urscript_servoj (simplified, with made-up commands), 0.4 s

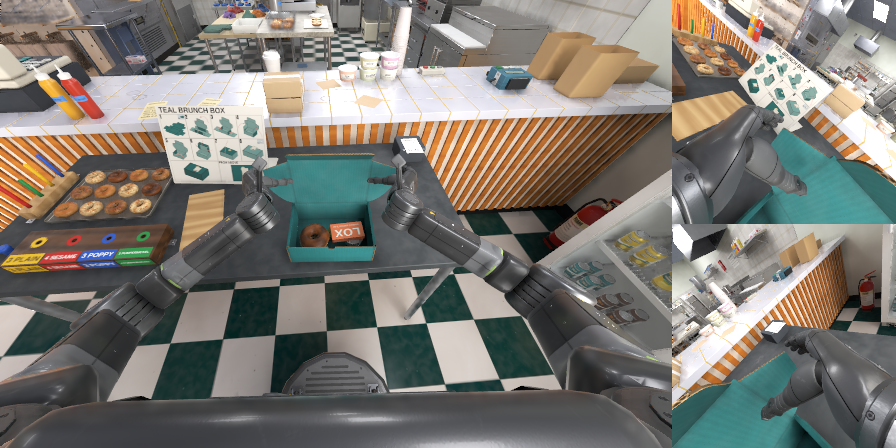R joints 43 34 -57 103 -13 -74 148, 607 -170 218, 82 39 -43, 43 -90 0, 96, tips 15 -13 123, 21 106 124, 4 106 125, -12 107 122, -28 103 103. L joints 38 32 -50 104 -15 -73 143, 606 179 219, 82 -38 -42, -42 -91 0, 96, tips 15 12 123, 21 -106 124, 4 -106 126, -12 -107 122, -28 -104 102. Torso joints 371. Base. Head -1 51. Camera 70 -2 657, 62 -1 -78, -2 -100 0
right: servoj([0.7489, 0.5856, -0.9988, 1.7989, -0.2226, -1.2973, 2.5776])
right: rq_move(0)
right: set_thumb([0.015, -0.013, 0.123])
right: set_index([0.021, 0.106, 0.124])
right: set_middle([0.004, 0.106, 0.125])
right: set_ring([-0.012, 0.107, 0.122])
right: set_little([-0.028, 0.103, 0.103])
left: servoj([0.6624, 0.5566, -0.8787, 1.8086, -0.2648, -1.2720, 2.5029])
left: rq_move(0)
left: set_thumb([0.015, 0.012, 0.123])
left: set_index([0.021, -0.106, 0.124])
left: set_middle([0.004, -0.106, 0.126])
left: set_ring([-0.012, -0.107, 0.122])
left: set_little([-0.028, -0.104, 0.102])
set_torso([0.371])
set_base([0.000, 0.000, 0.0000])
set_head([-0.0212, 0.8934])

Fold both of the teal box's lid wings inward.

right: servoj([0.7439, 0.5386, -1.0077, 1.8119, -0.2533, -1.3553, 2.5727])
right: set_middle([0.004, 0.107, 0.125])
right: set_little([-0.028, 0.105, 0.102])
left: servoj([0.6621, 0.5160, -0.8898, 1.8118, -0.2888, -1.3030, 2.4954])
left: set_thumb([0.015, 0.013, 0.123])
left: set_little([-0.028, -0.105, 0.102])
set_base([0.000, 0.000, -0.0002])
set_head([-0.0191, 0.8933])
